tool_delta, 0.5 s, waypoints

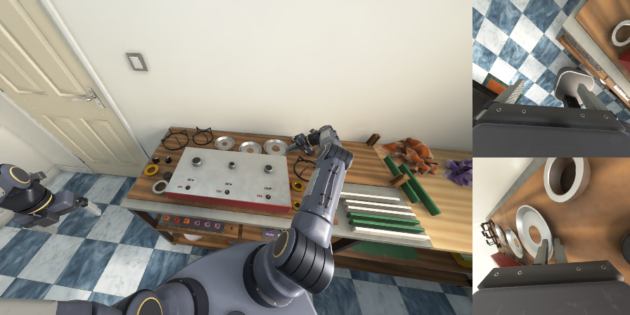R 321 692 668, -63 74 22, 70 67 -24, 12. L -518 517 181, 0 100 0, 88 0 47, 110. Base. Head -18 49. Camera 1544, 0 75 66, 100 0 0

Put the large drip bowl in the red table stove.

R500499500500501501488 L500499500499500501500 B500500500 E501500
